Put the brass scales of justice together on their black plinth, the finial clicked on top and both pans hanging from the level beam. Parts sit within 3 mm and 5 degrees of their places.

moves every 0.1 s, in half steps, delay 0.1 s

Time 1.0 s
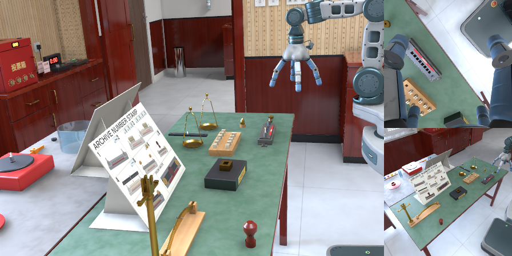C519 R598601665500600500489500401160t500407658i593500658m500593658r407500658e663530634

hold
R500494500
R500482500e500482500
R500464500e500464500
R500452500e500454500
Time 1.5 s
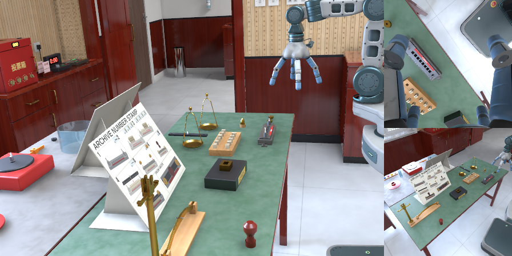C519 R598598665500600500489500401160t500407658i593500658m500593658r407500658e663529634

R500446500e500456500
R500452500e500458500
R500458500e500458500
R500464500e500458500
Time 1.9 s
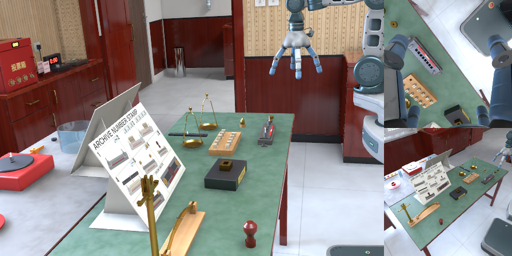C519 R598588665500600500489500401160t500407658i593500658m500593658r407500658e663520634

R500476500e499460502
hold
R500498500
hold
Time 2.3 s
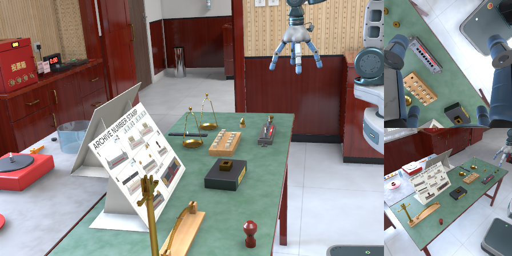C519 R598584665500600500489500401160t500407658i593500658m500593658r407500658e663512634

hold
hold
B500500503
B500500513
B500500529
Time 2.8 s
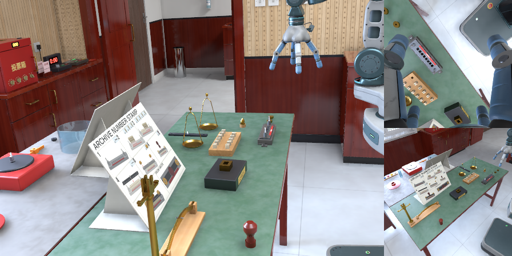C519 R598583665500600500489500401160t500407658i593500658m500593658r407500658e662512633

R498500499 B500500546
R498500496 B500500558
B500500565
B500500566
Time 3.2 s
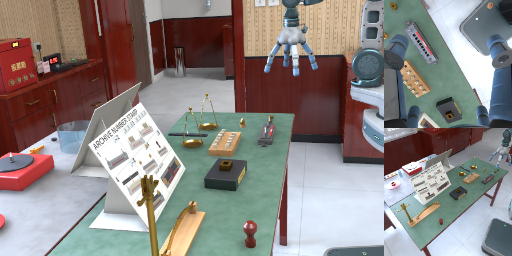C519 R590583653500600500501500400160t500407658i593500658m500593658r407500658e658512630

B500500563
B500500556
B500500545
B500500529
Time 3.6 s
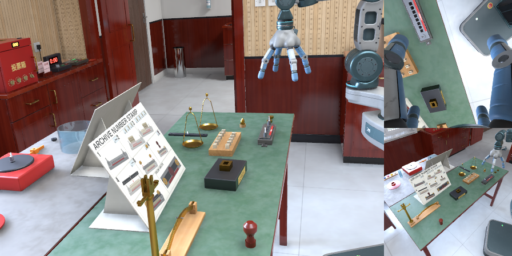C519 R580583633500600500520500402160t500407658i593500658m500593658r407500658e651512624

R500500503 B500500513
B503500506
B508500510
B515500520
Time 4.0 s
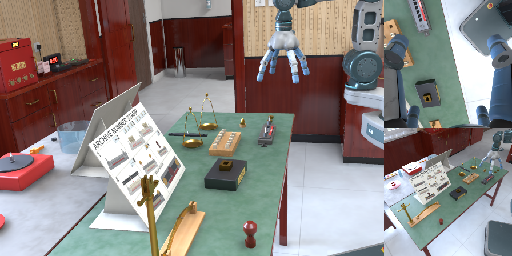C519 R578583627500600500526500403160t500407658i593500658m500593658r407500658e649512622

B522501531
B528501540
B533501547
R500500497 B538502553
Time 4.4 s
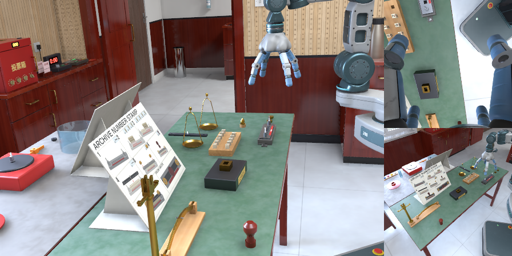C519 R566583614500600500535500406160t500407658i593500658m500593658r407500658e638512615

B543502561
R498500496 B547503566
B550503571
B553504575
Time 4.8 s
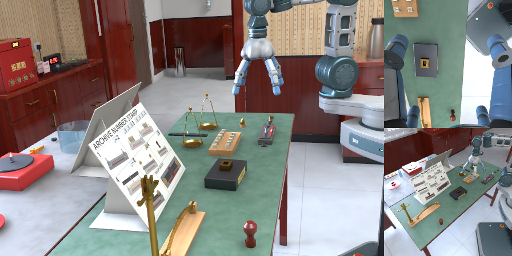C519 R547583585500600500551500414160t500407658i593500658m500593658r407500658e618512600

B555504577
B556504578
B557504578
B557504579
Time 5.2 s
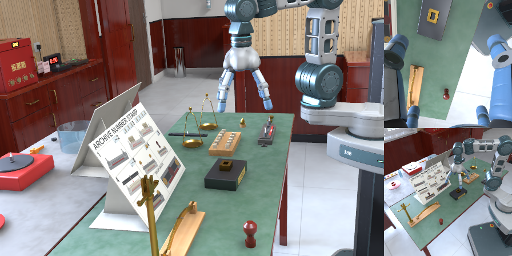C519 R530583543500600500570500429160t500407658i593500658m500593658r407500658e595512574

B555504578
B553504575
B551504571
B548504565
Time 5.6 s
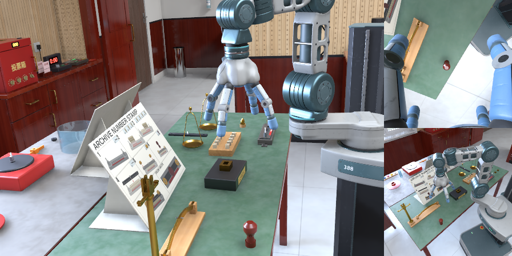C519 R524583493500600500587500450160t500407658i593500658m500593658r407500658e577512536

B544503559
B539503552
B534502547
B528502539
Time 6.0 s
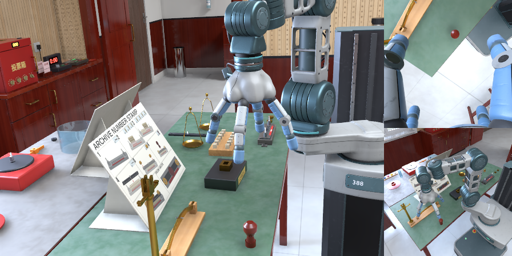C519 R527583461500600500594500465160t500407658i593500658m500593658r407500658e573512517

B522501530
R499498504 B516501521
B510501513
hold
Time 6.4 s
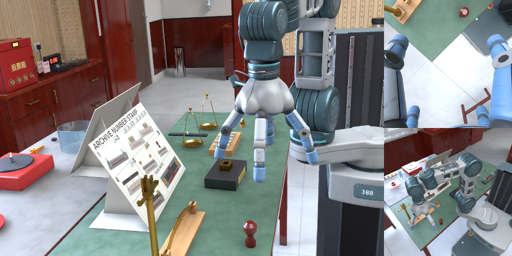C519 R531583443500600500597500474160t500407658i593500658m500593658r407500658e572512503

hold
hold
hold
Rt500501500i499500500m500499500r501500500 B500500500
